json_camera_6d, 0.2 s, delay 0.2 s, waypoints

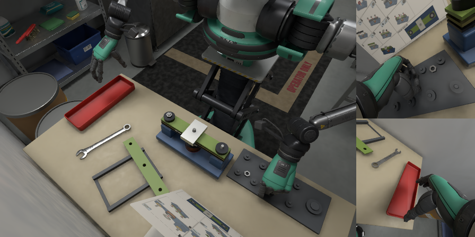R -259 -182 876, 4 60 80, -74 55 -38, 96, tips 15 -12 123, 21 106 124, 4 106 125, -13 107 122, -28 104 102. L 268 212 702, 3 59 81, 51 -70 49, 5, tips 18 -32 107, 18 -60 109, 7 -45 63, -10 -43 56, -22 -42 51. Base. Camera 1542, -3 -60 -80
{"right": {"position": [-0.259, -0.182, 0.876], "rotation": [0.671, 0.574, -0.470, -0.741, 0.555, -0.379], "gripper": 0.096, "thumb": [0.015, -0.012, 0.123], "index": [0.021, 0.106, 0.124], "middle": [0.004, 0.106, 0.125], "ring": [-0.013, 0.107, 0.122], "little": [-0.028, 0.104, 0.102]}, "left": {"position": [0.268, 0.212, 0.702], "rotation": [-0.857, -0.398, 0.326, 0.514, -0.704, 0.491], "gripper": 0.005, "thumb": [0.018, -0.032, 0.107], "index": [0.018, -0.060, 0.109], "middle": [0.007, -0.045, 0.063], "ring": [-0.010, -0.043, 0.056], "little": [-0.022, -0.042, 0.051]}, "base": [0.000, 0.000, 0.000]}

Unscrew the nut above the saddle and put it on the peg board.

{"right": {"position": [-0.259, -0.182, 0.876], "rotation": [0.676, 0.572, -0.465, -0.736, 0.559, -0.382], "gripper": 0.096, "thumb": [0.015, -0.012, 0.123], "index": [0.021, 0.106, 0.124], "middle": [0.004, 0.106, 0.125], "ring": [-0.013, 0.107, 0.122], "little": [-0.028, 0.104, 0.102]}, "left": {"position": [0.268, 0.210, 0.700], "rotation": [-0.857, -0.398, 0.326, 0.514, -0.704, 0.490], "gripper": 0.011, "thumb": [0.018, -0.029, 0.107], "index": [0.018, -0.064, 0.109], "middle": [0.007, -0.045, 0.063], "ring": [-0.011, -0.043, 0.056], "little": [-0.022, -0.042, 0.050]}, "base": [0.000, 0.000, 0.000]}
